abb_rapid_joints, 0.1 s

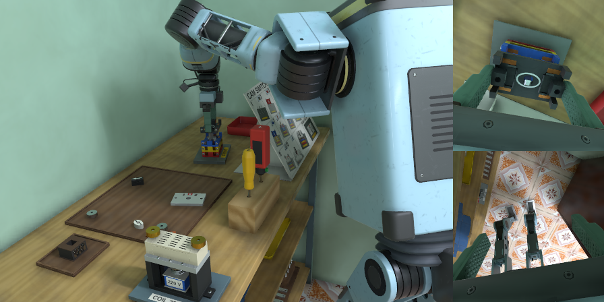R joints 102 37 -57 131 -76 115 -85, 328 -158 301, 1 0 -100, 0 -100 0, 110. L joints -48 140 37 78 118 -59 93, 562 380 120, 1 1 -100, 95 -32 0, 89. Torso joints 459. Base. Camera -723 545 572, 91 -15 -39, -18 -98 -4
T_ROB_R: MoveAbsJ [101.5,37.3,-57.2,131.3,-76.4,115.1,-85.0], vmax, fine, tool0;
T_ROB_R: g_MoveTo 110.0;
T_ROB_L: MoveAbsJ [-47.8,140.3,36.5,77.5,118.1,-58.5,93.3], vmax, fine, tool0;
T_ROB_L: g_MoveTo 89.3;
Set_torso [458.9];
Set_base [0.0,0.0,0.0];

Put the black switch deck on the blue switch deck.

T_ROB_R: MoveAbsJ [101.7,37.2,-57.1,131.3,-76.3,115.2,-84.9], vmax, fine, tool0;
T_ROB_L: MoveAbsJ [-47.4,140.1,36.4,77.9,118.0,-58.5,93.4], vmax, fine, tool0;
T_ROB_L: g_MoveTo 85.3;
